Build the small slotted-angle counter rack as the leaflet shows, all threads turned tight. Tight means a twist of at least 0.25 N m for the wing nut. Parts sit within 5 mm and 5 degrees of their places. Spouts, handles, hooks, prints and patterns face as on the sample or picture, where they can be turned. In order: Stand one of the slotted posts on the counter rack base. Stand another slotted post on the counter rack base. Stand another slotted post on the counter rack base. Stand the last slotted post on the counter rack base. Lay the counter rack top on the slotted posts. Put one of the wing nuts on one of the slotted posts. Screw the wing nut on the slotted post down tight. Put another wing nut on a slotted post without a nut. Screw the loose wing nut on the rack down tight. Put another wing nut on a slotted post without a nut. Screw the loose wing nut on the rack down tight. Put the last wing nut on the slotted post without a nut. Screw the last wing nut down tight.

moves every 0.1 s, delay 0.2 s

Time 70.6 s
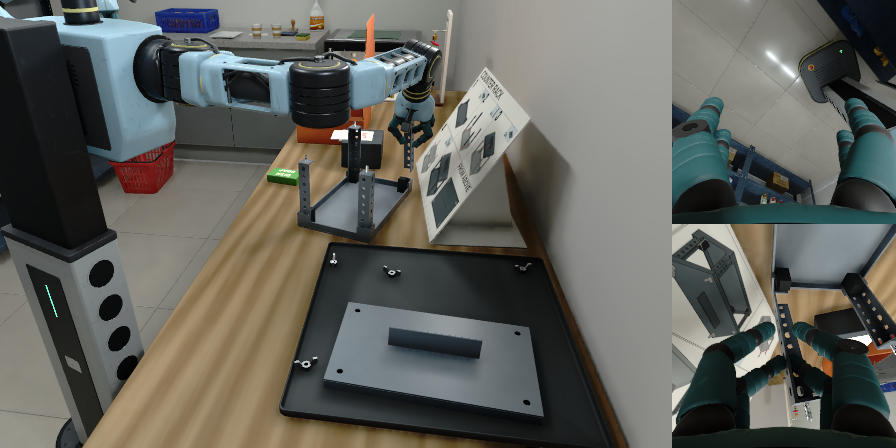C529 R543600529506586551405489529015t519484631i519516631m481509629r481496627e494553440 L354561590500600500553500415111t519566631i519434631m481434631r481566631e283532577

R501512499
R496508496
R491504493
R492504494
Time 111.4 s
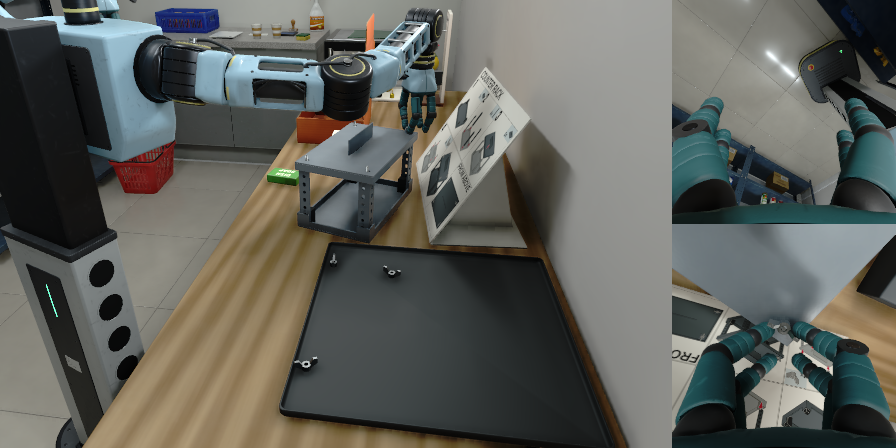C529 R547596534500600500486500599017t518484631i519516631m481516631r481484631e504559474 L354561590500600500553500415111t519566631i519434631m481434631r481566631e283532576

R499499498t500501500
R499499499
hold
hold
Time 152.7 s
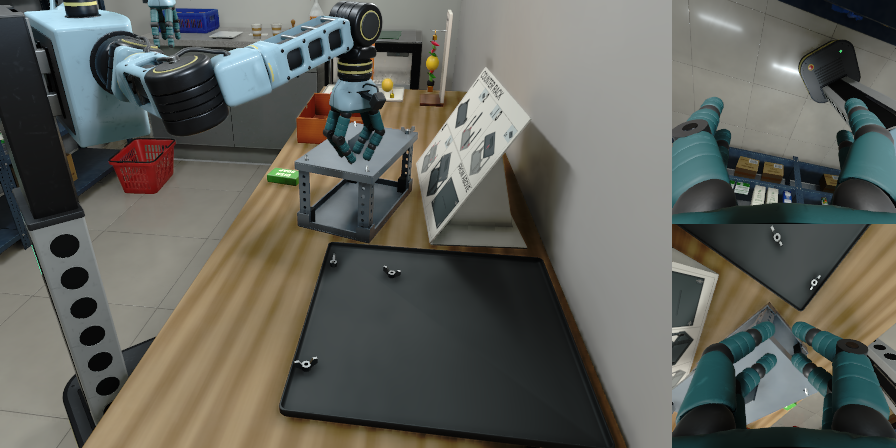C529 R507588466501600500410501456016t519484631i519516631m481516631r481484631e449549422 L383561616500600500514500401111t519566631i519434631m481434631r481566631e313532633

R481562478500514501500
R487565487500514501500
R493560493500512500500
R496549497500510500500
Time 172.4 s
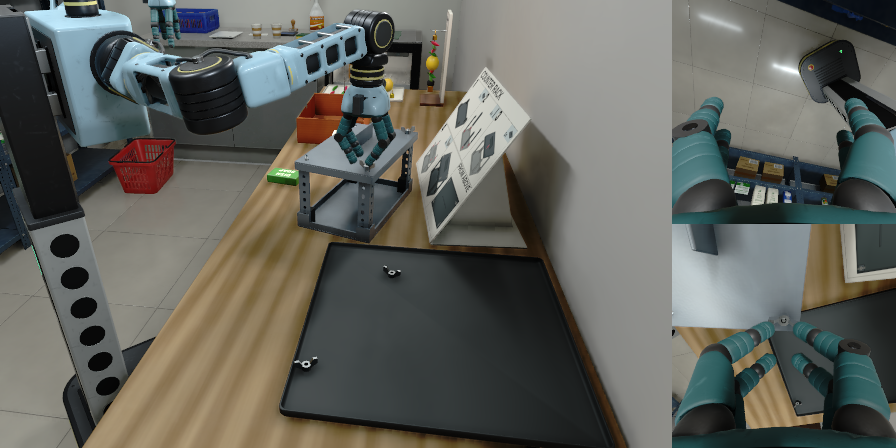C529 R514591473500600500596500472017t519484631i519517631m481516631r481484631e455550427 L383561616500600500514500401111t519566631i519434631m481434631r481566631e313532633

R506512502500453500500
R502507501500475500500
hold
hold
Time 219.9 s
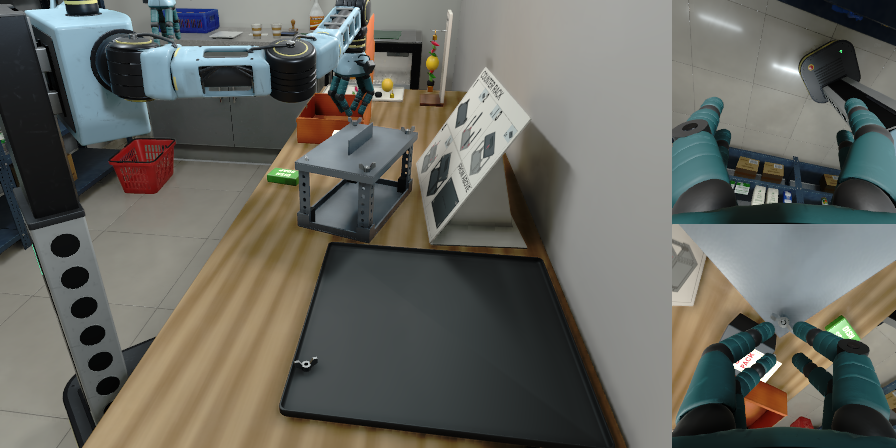C529 R509591552500600500417500444017t518484631i519516631m481516631r481484631e479554483 L383561617500600500514500401111t519566631i519434631m481434631r481566631e312532633

R496500488501430500500
R498500488500430500500
R501500488500429500500
R503500489500429500500
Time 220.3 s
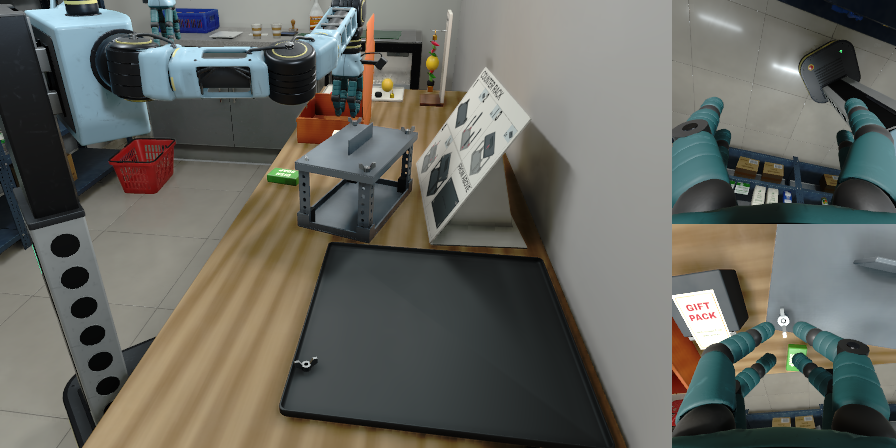C529 R507591549500600500475500403017t518484631i519516631m481516631r481484631e479554479 L382561617500600500514500401111t519566631i519434631m481434631r481566631e312532633

R505499490500429500500
R507499491500430500500
R509499493500430500500
R510500495500430500500
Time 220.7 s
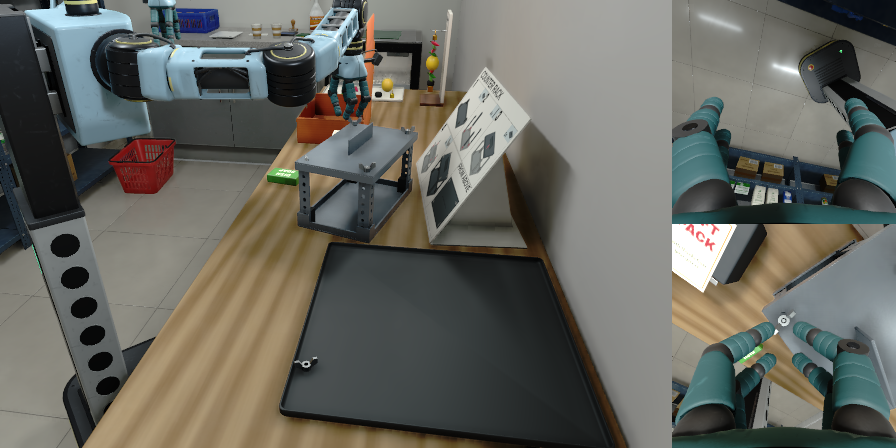C529 R508591545500600500563500422017t518484631i519516631m481516631r481484631e479554476 L383561617500600500514500401111t519566631i519434631m481434631r481566631e312532633

R510500497500429499500
R510499500500429499500
R510500502500429499500
R509507504500430500500
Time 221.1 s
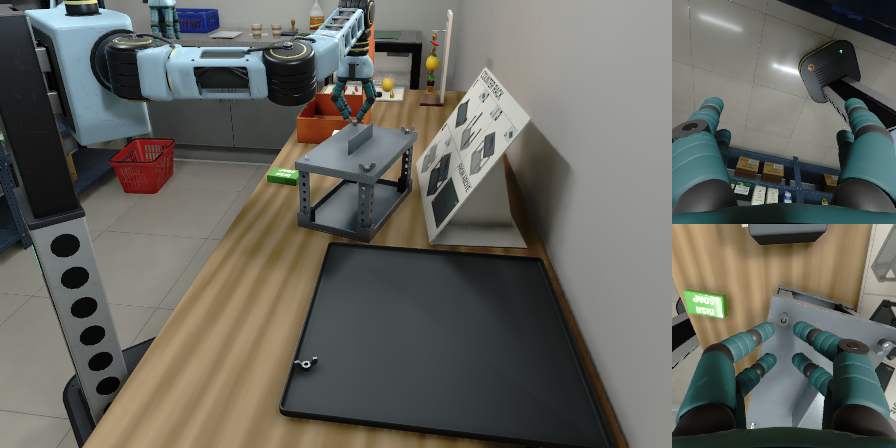C529 R511591544500600500600500494017t518484631i519516631m481516631r481484631e479553476 L383561617500600500514500401111t519566631i519434631m481434631r481566631e312532633

R508513505500434500500
R505513504500453500500
R502507502500474500500
hold
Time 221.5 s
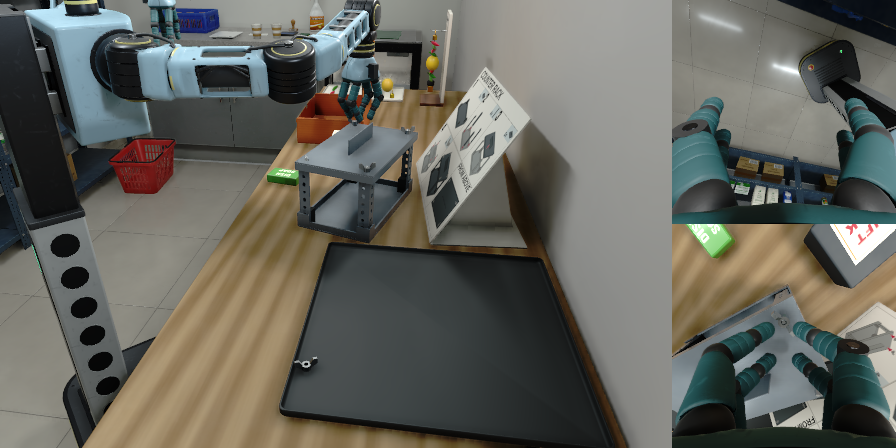C529 R514592545500600500579500561017t518484631i519516631m481516631r481484631e479553479 L382561617500600500514500401111t519566631i519434631m481434631r481566631e312532633

hold
hold
hold
R497502496501523500500
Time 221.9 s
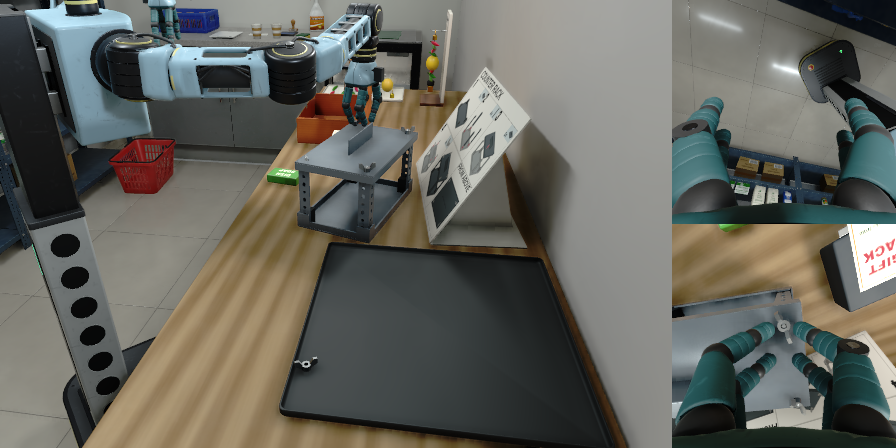C529 R515595546500600500555500583017t518484631i519516631m481516631r481484631e479554480 L382561617500600500514500401111t519566631i519434631m481434631r481566631e312532633

R494505494501545500500e501500493
R491505493500561500500
R489502494500565500500
R489500496500566500500
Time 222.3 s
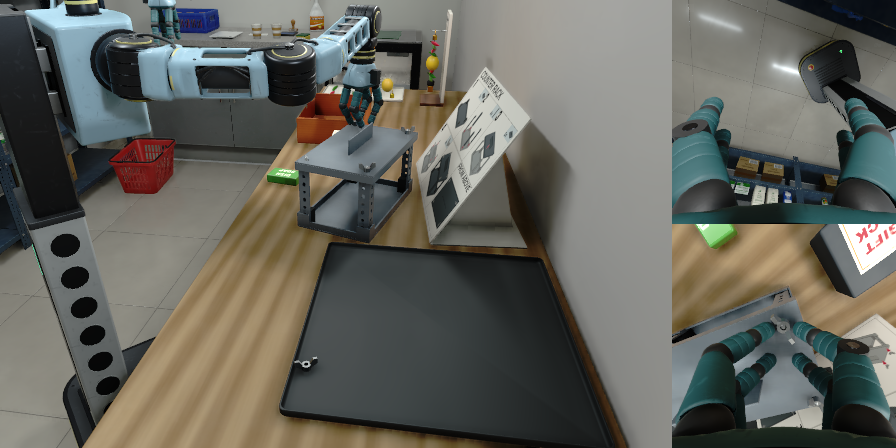C529 R514596545500600501578500563017t518484631i519516631m481516631r481484631e479554478 L383561617500600500514500401111t519566631i519434631m481434631r481566631e312532633

R489500498500566500500
R489500500500567500500
R489500502500567500500i500499500
R490499504500567500500t501501499
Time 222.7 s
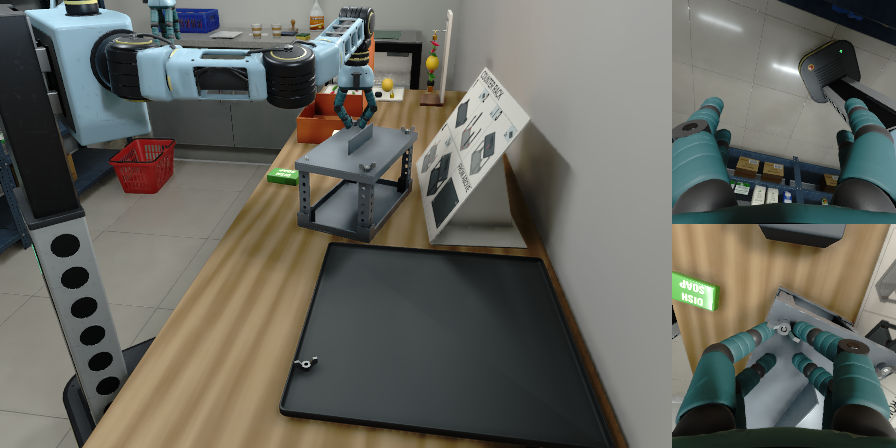C529 R511596544500600500600500491017t518484631i519517631m481516631r481484631e479554475 L383561617500600500514500401111t519566631i519434631m481434631r481566631e312532633

R491499505500566501500
R492499507501566501500
R494500508501567500500i500499500
R496500509500567500500
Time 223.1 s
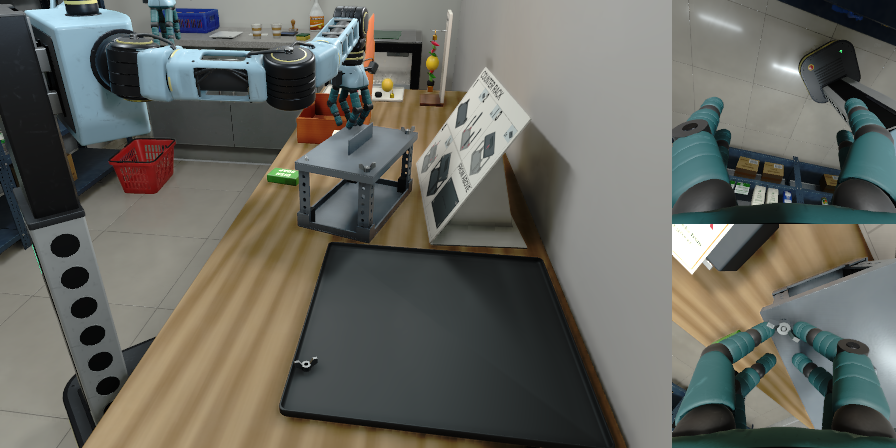C529 R508596545500600500564500423017t519484631i519517631m481516631r481484631e479555475 L383561617500600500514500401111t519566631i519434631m481434631r481566631e312532633

R498499510500567500500t500501500
R500499510500566500500
R502499509500566500500i500499499
R504499508500567500500
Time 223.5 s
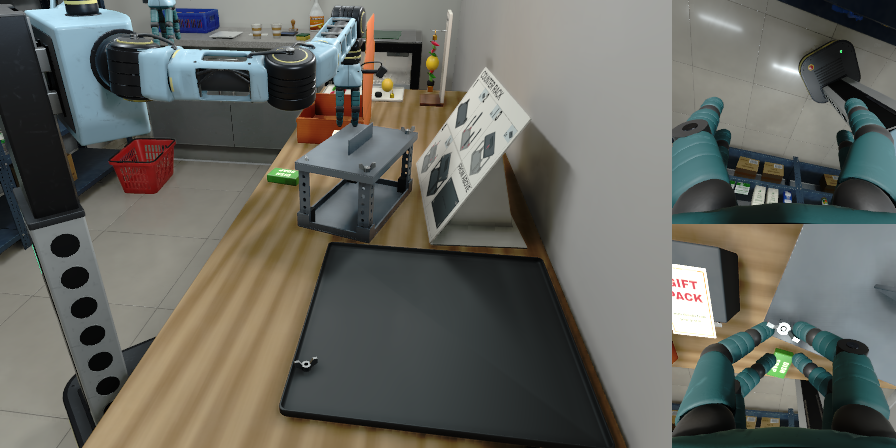C529 R507596548500600500501500400017t519484631i519516631m481516631r481484631e479556478 L383561617500600500514500401111t519566631i519434631m481434631r481566631e312532633

R506499507500567500500
R507499506500567500500
R508499504500566500500
R509499502500566500500i500498500
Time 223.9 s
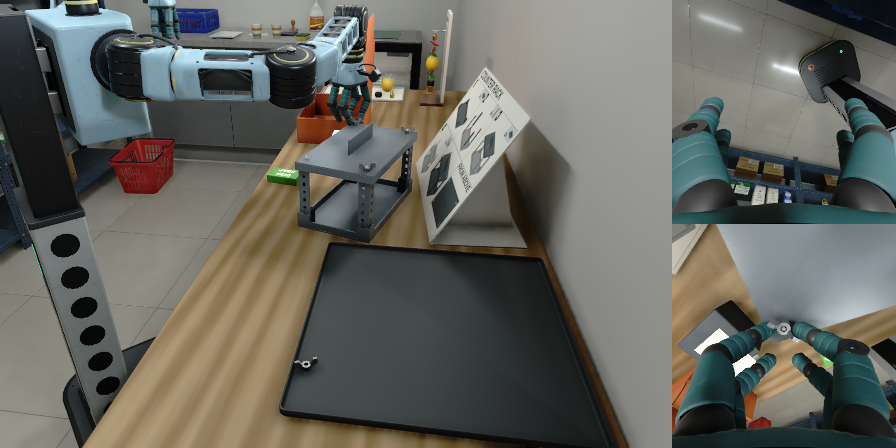C529 R508596552500600500430500429017t519484631i519516631m481516631r481484631e479556482 L383561617500600500514500401111t519566631i519434631m481434631r481566631e312532633

R510499500500566500500e500496508
R509499498500567500500
R509499496500567500500
R508500494500567500500
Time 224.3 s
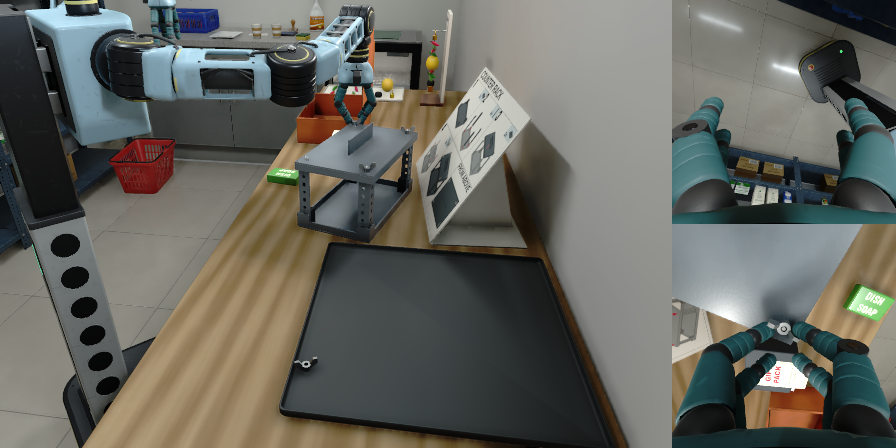C529 R511596553500600500400500498016t519484631i519516631m481516631r481484631e479556485 L383561617500600500514500401111t519566631i519434631m481434631r481566631e312532633

R507500492500566500500t500502500
R506500490500566500500
R504499489500566500500
R502499489500567500500
